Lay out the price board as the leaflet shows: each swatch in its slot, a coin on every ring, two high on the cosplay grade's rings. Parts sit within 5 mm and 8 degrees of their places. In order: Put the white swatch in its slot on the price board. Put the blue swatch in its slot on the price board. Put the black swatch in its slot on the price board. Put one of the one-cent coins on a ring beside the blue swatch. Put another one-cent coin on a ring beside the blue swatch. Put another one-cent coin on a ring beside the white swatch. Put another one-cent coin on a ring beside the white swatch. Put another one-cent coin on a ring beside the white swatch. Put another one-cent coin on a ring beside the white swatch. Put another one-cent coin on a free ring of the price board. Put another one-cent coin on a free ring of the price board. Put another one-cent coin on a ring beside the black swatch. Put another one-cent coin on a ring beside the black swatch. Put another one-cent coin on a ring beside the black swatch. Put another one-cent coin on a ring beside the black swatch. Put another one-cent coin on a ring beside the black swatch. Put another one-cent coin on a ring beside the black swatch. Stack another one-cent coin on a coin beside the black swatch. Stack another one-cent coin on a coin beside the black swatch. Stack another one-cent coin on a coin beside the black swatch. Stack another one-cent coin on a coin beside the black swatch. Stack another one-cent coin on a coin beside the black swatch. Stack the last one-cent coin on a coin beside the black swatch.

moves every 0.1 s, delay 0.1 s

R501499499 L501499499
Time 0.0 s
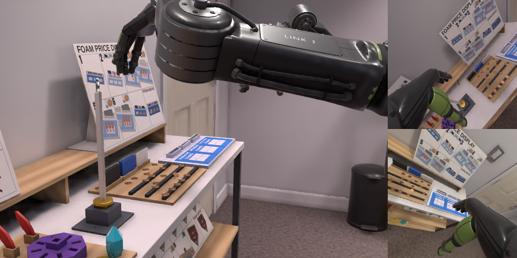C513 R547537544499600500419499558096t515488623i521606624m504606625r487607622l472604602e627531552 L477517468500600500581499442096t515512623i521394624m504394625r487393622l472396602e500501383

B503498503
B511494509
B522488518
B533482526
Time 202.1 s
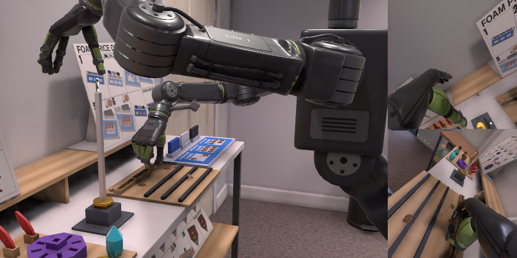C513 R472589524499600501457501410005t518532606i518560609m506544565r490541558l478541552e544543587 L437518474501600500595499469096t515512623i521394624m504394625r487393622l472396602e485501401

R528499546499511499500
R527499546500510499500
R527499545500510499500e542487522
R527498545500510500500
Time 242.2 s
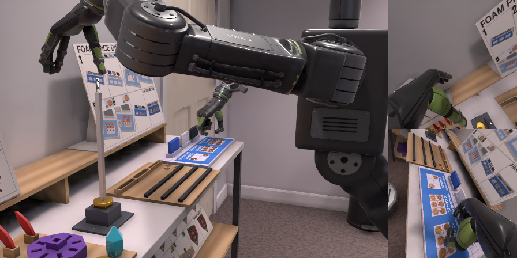C513 R514587607506600497416503446017t517524606i517569607m507543573r490540565l478540557e602525609 L437517474500600500595499469096t515512623i521394624m504394625r487393622l472396602e485501401

R484499449495487495500r500500501l501499502e471517499
R484499449495487495500e468518497
R484499450496487495500l500499501e465515496
R483498450496487495500e461516493
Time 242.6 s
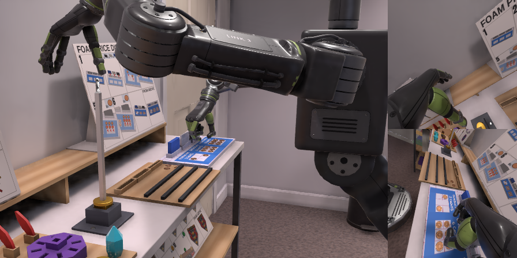C513 R507586585515599492429505430017t517524606i517569607m507543574r490540566l479539560e589531609 L437517474501600500595499469096t515512623i521394624m504394625r487393622l472396602e485501401

R483498449495487495500e459517490
R482499449495488495500e458514488
R481499451496488495500
R479499452496487496500
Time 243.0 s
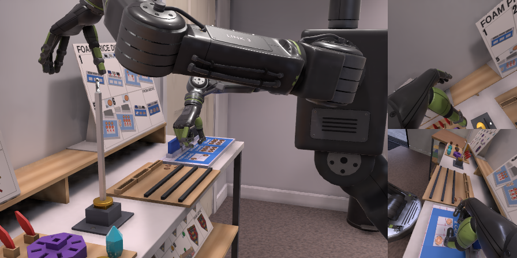C513 R500586563524596489444505417017t517524606i517569607m507543574r490540566l478539560e572538605 L437518474500600500595499469096t515512623i521394624m504394625r487393622l472396602e485501401

R473502456495487496500
R470506463495488496500
R479511477497491496500
R490514490498494498500
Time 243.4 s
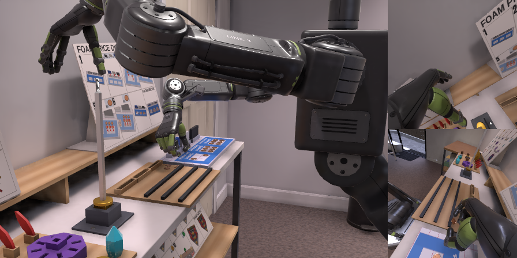C513 R489588544534593488461502408017t517524606i517569607m507543574r490540566l478539560e551543593 L437517474501600500595499469096t515512623i521394624m504394625r487393622l472396602e485501401

R497513498
R500509500500499500500
R501504500
hold
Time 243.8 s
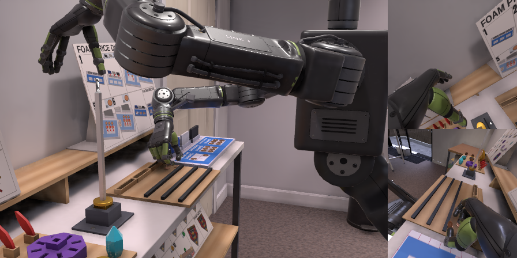C513 R486593541537592489467502406017t517524606i517569607m507543574r490540566l478539560e546546588 L437517474501600500595499469096t515512623i521394624m504394625r487393622l472396602e485501401

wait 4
R501499500
hold
hold
hold
R501499500
R501499501
hold
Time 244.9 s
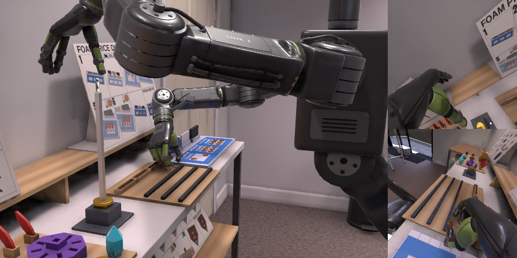C513 R486594541537592489467502406017t517524606i517569607m507543574r490540566l478539560e546546588 L437517474501600500595499469096t515512623i521394624m504394625r487393622l472396602e485501401

hold
hold
R501503500499500501500
R502506500
R502505500
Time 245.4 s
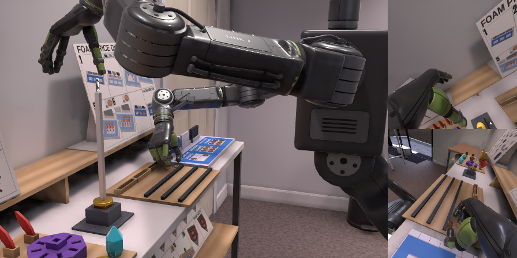C513 R486594542536593489467501406017t517524606i517569607m507543574r490540566l478539560e546546588 L437517474501600500595499469096t515512623i521394624m504394625r487393622l472396602e485501401

hold
hold
hold
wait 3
R501500500501499500500t500505500i500495500
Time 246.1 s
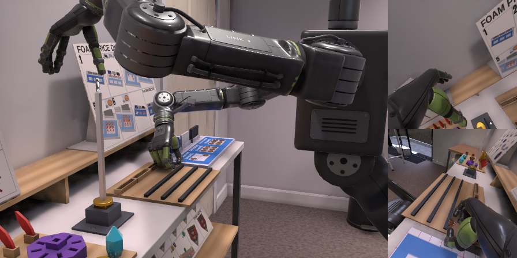C513 R486596542536593488467501406017t517524606i517569607m507543574r490540566l478539560e547547588 L437517474501600500595499469096t515512623i521394624m504394625r487393622l472396602e485501401

hold
R501500499i500495500
Rt500502500i500495500
Rt500502500i500495500
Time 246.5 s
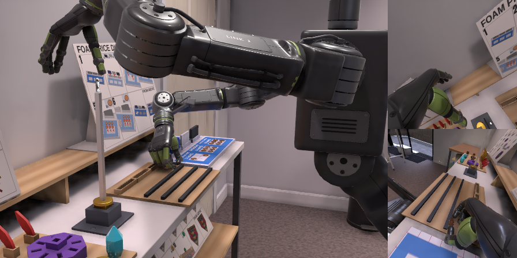C513 R486596541536593489468502405010t517528606i518564608m507543574r490540566l478539560e546547588 L437517474501600500595499469096t515512623i521394624m504394625r487393622l472396602e485501401

Rt500502500i500495500
Rt500503500i500495500
Rt500504500i500495500
Rt500500499i500499499
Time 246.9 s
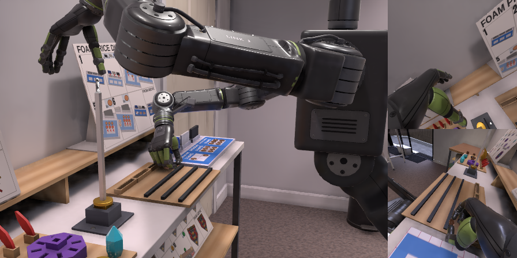C513 R486596541536593489468502405006t517530607i518559608m507543574r490540566l478539560e546547588 L437517474501600500595499469096t515512623i521394624m504394625r487393622l472396602e485501401

Rt501503498i501497498m500500498r500501498l501500498
Ri501497497m500500497r500500497
Rt501505498i501495498m500500497l501501497
Rt500504498m500500497r500500497
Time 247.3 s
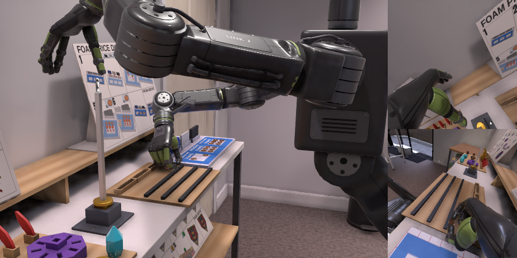C513 R486596542536593489468502405005t518531607i518560608m507543572r491540564l479539558e546547588 L437517474501600500595499469096t515512623i521394624m504394625r487393622l472396602e485501401

Rm500500497r500500497l500500497
Rm500500497l500500498
R501499500m500500497r499500497l500500498
R501496500
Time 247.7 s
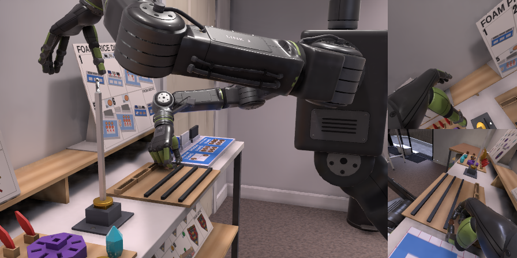C513 R486596542536593489468502405005t517531607i518560608m507543568r491540561l479540555e546547588 L437517474501600500595499469096t515512623i521394624m504394625r487393622l472396602e485501401

R502491500m500500497r500501498l500501498
R501486500
R501485499e499491503
R501490499m500501499r499501499l500501499
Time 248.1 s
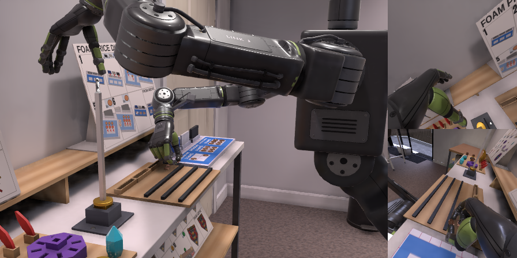C513 R486592542536593489468502405005t517531607i518560608m507543565r490541559l479541553e546546589 L437517474501600500595499469096t515512623i521394624m504394625r487393622l472396602e485501401

hold
R501499500
hold
hold
R503493502500501501500
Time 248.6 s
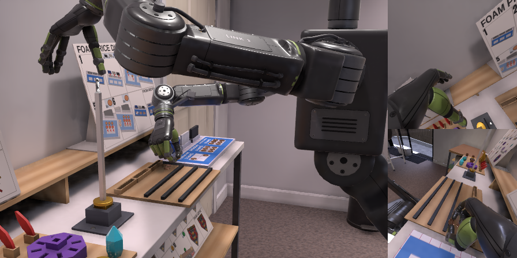C513 R487591542536593489468502405006t517531607i518560608m507544564r490542558l478542552e546544589 L437518474501600500595499469096t515512623i521394624m504394625r487393622l472396602e485501401

R508487507501503502500
R518489520503508503500
R528494533504512504500
R530497542504513505500
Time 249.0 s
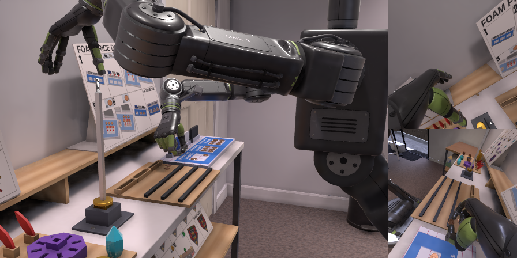C513 R491587548532594489460503409006t517531607i518560608m507544564r490542558l478542552e552542594 L437518474501600500595499469096t515512623i521394624m504394625r487393622l472396602e485501401

R527498545504513505500
R524499546504513505500
R523499546505513505500e545483515
R523499546505514505500
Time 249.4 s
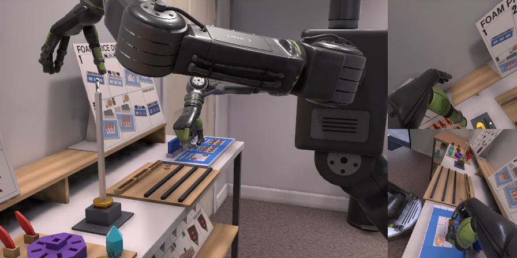C513 R502587568522597490442504419006t517531607i518560608m507544564r490542558l478542552e574538605 L437517474501600500595499469096t515512623i521394624m504394625r487393622l472396602e485501401

R523499546504514504500
R523499546504513504500
R523499546505513505500
R523498545505513505500
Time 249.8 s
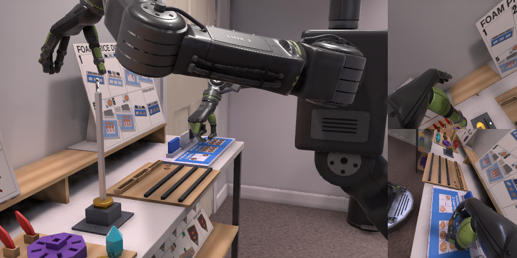C513 R511587589513599493426505433006t517531607i518560608m507544564r490542558l478542552e593530609 L437517474501600500595499469096t515512623i521394624m504394625r487393622l472396602e485501401

R523499545505513505500
R522502545505513505500
R520506542505513505500
R515511528504510504500
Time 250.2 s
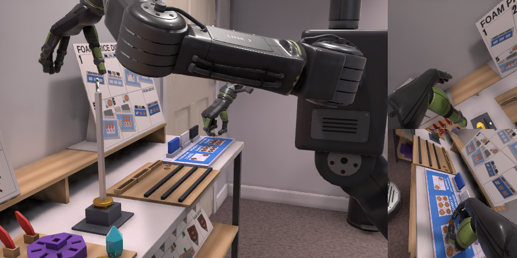C513 R520588609504600498414502449006t517531607i518560608m507544564r490542558l478542552e606522609 L437517474501600500595499469096t515512623i521394624m504394625r487393622l472396602e485501401

R508514513503506502500
R503513504502503501500
R501509500501502501500
R500503499
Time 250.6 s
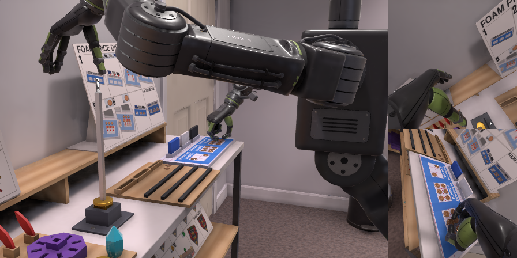C513 R523594615501600501410501456006t517531607i518560608m507544564r490542558l478542552e610519608 L437517474501600500595499469096t515512623i521394624m504394625r487393622l472396602e485501401

hold
hold
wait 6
R500499498
hold
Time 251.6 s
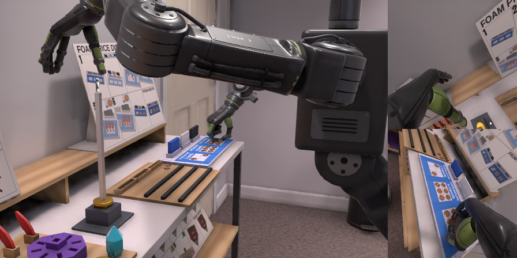C513 R523594615501600501410501457006t517531607i518560608m507544564r490542558l478542552e610519608 L437517474501600500595499469096t515512623i521394624m504394625r487393622l472396602e485501401

hold
R501498499
hold
Rt500502499i501496498r500501499
R501500499t500501499i500499499r500501500
R501502500t500499500i500501500r500499500
Rt500496500i499503500r500499500
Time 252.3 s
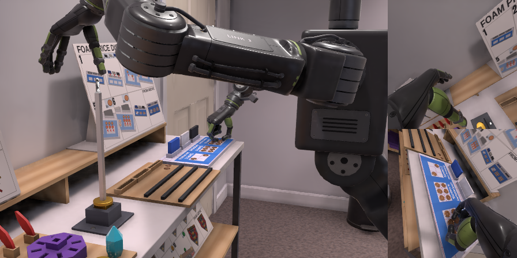C513 R523595615501600501410501457006t517531607i518560608m507544564r490542558l478542552e610519608 L437517474501600500595499469096t515512623i521394624m504394625r487393622l472396602e485501401

R500499499t500494500i500506500
R500494499500499500500t500494500i499509500m500499504r500500503l500499502
R500490498i499507499m500499507r500500504l501497503
R499484496500499500500m500499507r500499503l500499503
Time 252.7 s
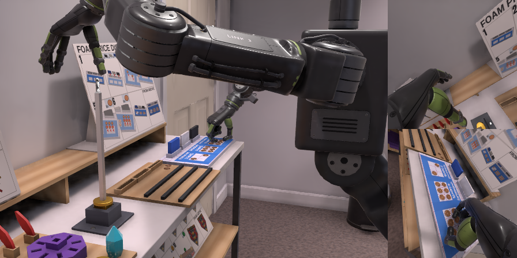C513 R523595615501600501410501456014t517526607i518566608m507544565r490541558l478541553e610519608 L437517474501600500595499469096t515512623i521394624m504394625r487393622l472396602e485501401

R497480491500498500500m499500506r500500502
R489483476500496500500r500500502l500500502
R481488459500494499500r500500502
R476494450500494500500r500500502
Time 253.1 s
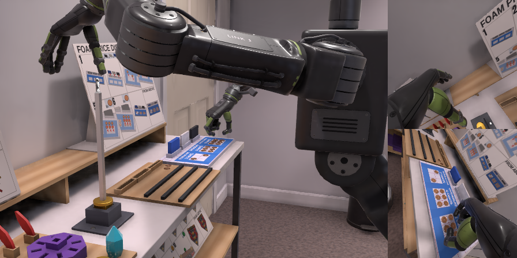C513 R520588610501600501412501453017t517524607i517570607m506543573r490541562l478540556e610518608 L437517474500600500595499469096t515512623i521394624m504394625r487393622l472396602e485501401

R475498449500494500500m500500501r500500502l501500502
R475499449500494500500r500500502e475515503
R476499449500494500500r500500502e473515502
R476499449500494501500l500500501e470518500
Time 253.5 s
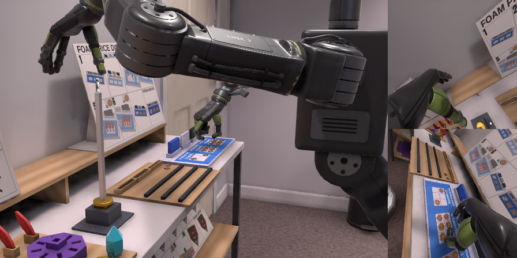C513 R510587589501600501416502445017t517524607i517570607m506543574r490541565l479539558e602525609 L437518474501600500595499469096t515512623i521394624m504394625r487393622l472396602e485501401

R476500448499494500500e466523497
R475500449500494500500e462522495
R474500450500494500500
R472500451500494501500
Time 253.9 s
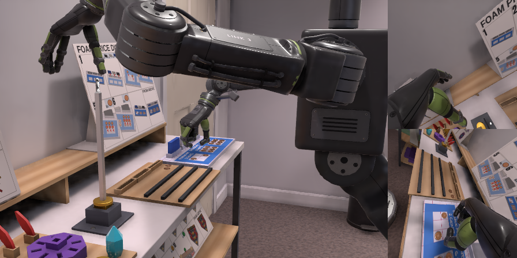C513 R499587567501600501422502438017t517524607i517570607m506543574r490541566l478539559e587534608 L437517474500600500595499469096t515512623i521394624m504394625r487393622l472396602e485501401

R470501453500494501500
R466505459500494500500
R464509467500494500500
R474513479500495501500
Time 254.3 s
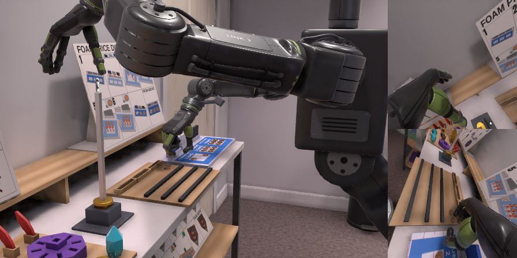C513 R486589547501600501428502431017t517524607i517570607m506543574r490541566l478539559e567542601 L437517474500600500595499469096t515512623i521394624m504394625r487393622l472396602e485501401

R488515491500497501500
R497513498
R500508500
R501504500
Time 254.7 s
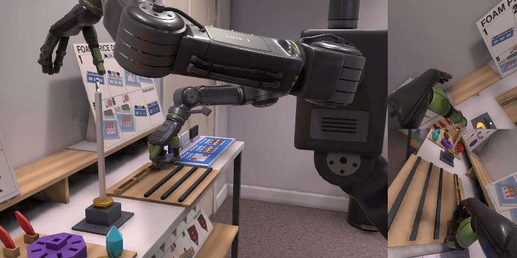C513 R478595541501600501431502427017t517524607i517570607m506543574r490541566l478539559e559547596 L437518474501600500595499469096t515512623i521394624m504394625r487393622l472396602e485501401

hold
hold
hold
hold
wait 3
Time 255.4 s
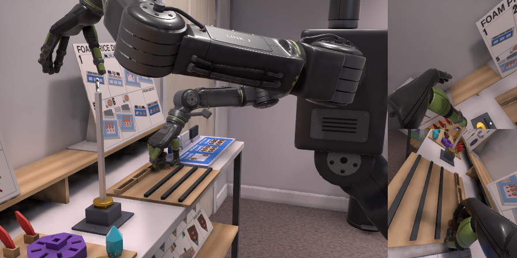C513 R478596541501600501431501427017t517524607i517570607m506543574r490541566l478539559e559547596 L437517474501600500595499469096t515512623i521394624m504394625r487393622l472396602e485501401

hold
R501499501
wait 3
R501501500t500505499i500495500
R501503500501500501500
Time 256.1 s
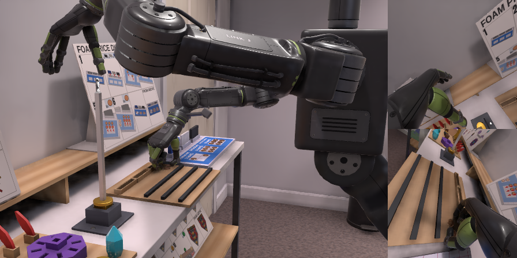C513 R478596541501600501431501427017t517524607i517570607m506543574r490541566l478539559e559547596 L437517474501600500595499469096t515512623i521394624m504394625r487393622l472396602e485501401

R501502500
Rt500502500i500495500
hold
Rt500501500i500495500
